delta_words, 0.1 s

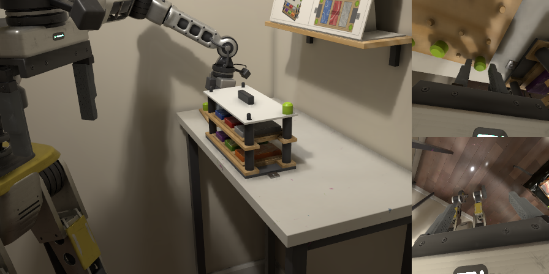R -186 170 488, 0 100 0, -37 0 -93, 110. L 11 431 1271, -19 98 -7, 31 -1 -95, 35. Base. Camera 465, -2 37 93, 100 5 0

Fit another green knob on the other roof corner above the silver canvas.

R right 0 L down 2 tipaway 0
